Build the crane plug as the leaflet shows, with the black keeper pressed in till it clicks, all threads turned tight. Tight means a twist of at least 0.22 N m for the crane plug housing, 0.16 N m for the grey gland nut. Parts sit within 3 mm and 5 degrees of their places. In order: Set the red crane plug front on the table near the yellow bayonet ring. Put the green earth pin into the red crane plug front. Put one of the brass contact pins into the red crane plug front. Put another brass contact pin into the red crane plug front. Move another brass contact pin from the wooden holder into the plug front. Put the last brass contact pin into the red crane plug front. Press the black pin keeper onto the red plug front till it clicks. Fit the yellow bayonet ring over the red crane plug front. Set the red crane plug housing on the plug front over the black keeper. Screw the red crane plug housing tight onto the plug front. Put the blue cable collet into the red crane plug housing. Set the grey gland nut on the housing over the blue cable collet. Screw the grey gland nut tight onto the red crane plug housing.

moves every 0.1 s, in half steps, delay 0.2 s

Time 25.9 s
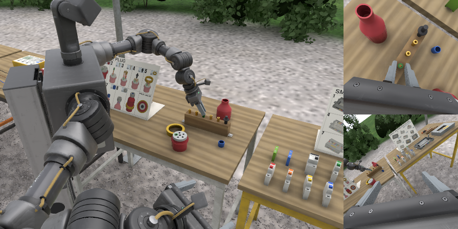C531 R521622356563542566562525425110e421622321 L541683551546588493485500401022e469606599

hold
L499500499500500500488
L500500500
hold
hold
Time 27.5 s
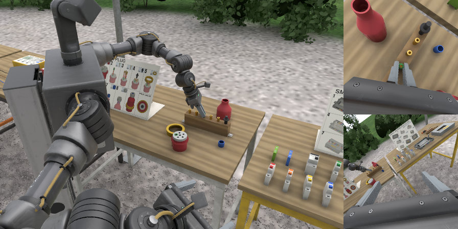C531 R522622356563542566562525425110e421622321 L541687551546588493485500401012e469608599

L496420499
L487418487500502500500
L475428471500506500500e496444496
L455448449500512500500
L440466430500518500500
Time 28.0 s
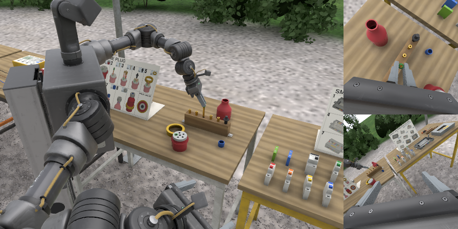C531 R522622356563542566562525425110e421622321 L540669550546588493484500401012e468597599

L433478420500520500500
L433482420499520501500
L430486420499520501500
L429488419500520500500
L432492419500518500500
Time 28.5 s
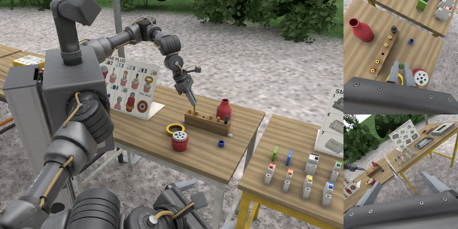C531 R521622356563542566562525425110e421622321 L526660534546588487471500404012e469588596

L434496422500518503500e529474452
L447500437499516501500
L462504459500512500500
L480508480
L494508494
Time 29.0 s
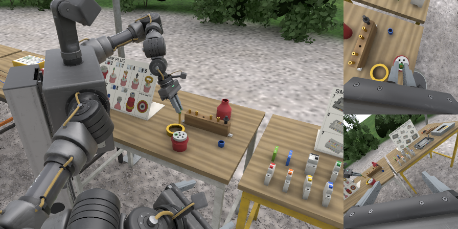C531 R522622355563542566562525425110e421622321 L507658512542588479455500411012e475583586

L500508500
hold
L500502500
hold
hold
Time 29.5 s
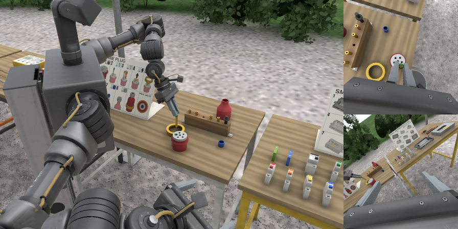C531 R522622356563542566562525425110e421622322 L505660510541588478452500412012e477584583

hold
L499514501
L497530500
L497542500
L499546501
L499540501
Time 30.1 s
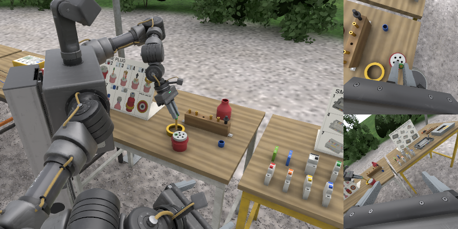C531 R521622356563542566562525425110e421622321 L505664509541588478452500412012e478587583

L499534501
L500540500
L500552500
L500560500
L499556501
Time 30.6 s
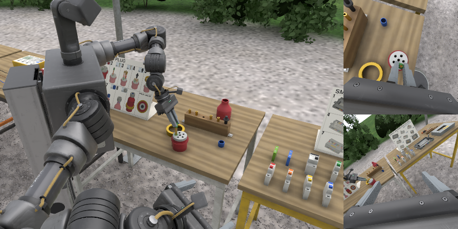C531 R521622356563542566562525425110e421622321 L505675509541588478452500412012e480597583

L499536501e499528501
hold
hold
hold
L500500500499500501507
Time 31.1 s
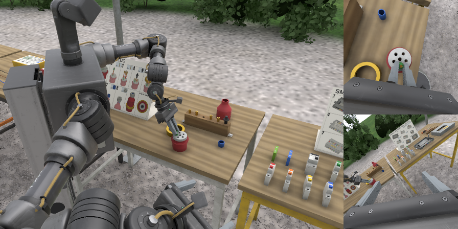C531 R521622356563542566562525425110e421622321 L505685510542588478452500412012e480607584

hold
hold
hold
L500496500
L500474500
L504452504
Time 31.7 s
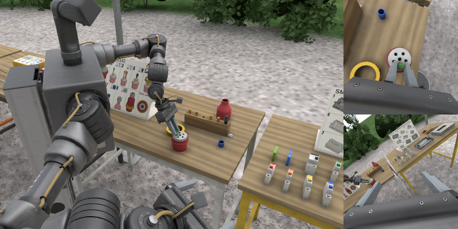C531 R521622356563542566562525425110e421622321 L505685510541588477452499412019e480607584

L517442526500494500500
L531448551501488501503
L545462574500482500500
L554480590500478500500
L558492597500476500500
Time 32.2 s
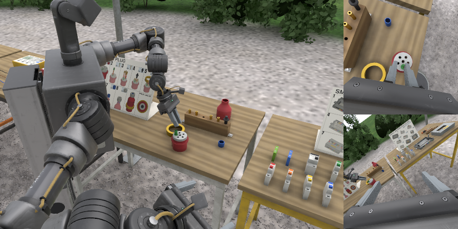C531 R521623355563541566562525425110e421622321 L508674514542588479456500410019e477598588

L558498594501478499500
L557504593501478499500e467502535
L558508594500476500500
L556512588500478500500
L547518577501482499500
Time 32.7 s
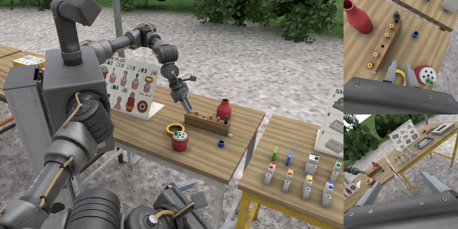C531 R521622356563542566562525425110e421622321 L523672539545588488475500403022e467597601

L531528551501488499500
L514532526
L503524506499498499500
L500514500
hold
